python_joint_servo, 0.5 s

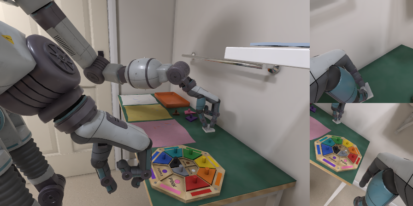R joints -31 82 -11 140 3 -52 81, 331 -342 861, -1 1 -100, 100 -1 -1, 14, tips 22 33 153, 23 82 155, 9 54 93. L joints 42 19 -49 88 21 -57 41, 727 -47 819, 3 -23 -97, -98 19 -7, 0, tips 21 -43 153, 25 -71 155, 9 -55 79. Torso joints 558. Base. Camera 302 -633 1128, 28 91 -31, 96 -29 3
right.servo_j([-0.535, 1.431, -0.192, 2.443, 0.057, -0.904, 1.414])
right.gripper.move(0.014)
right.move_thumb(0.022, 0.033, 0.153)
right.move_index(0.023, 0.082, 0.155)
right.move_middle(0.009, 0.054, 0.093)
left.servo_j([0.735, 0.329, -0.850, 1.532, 0.365, -0.995, 0.724])
left.gripper.move(0.000)
left.move_thumb(0.021, -0.043, 0.153)
left.move_index(0.025, -0.071, 0.155)
left.move_middle(0.009, -0.055, 0.079)
torso.move(0.558)
base.move(0.000, 0.000, 0.000)

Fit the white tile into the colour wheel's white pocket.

left.servo_j([0.793, 0.359, -0.954, 1.533, 0.637, -0.905, 0.404])
left.move_thumb(0.024, -0.055, 0.150)
left.move_index(0.026, -0.059, 0.151)
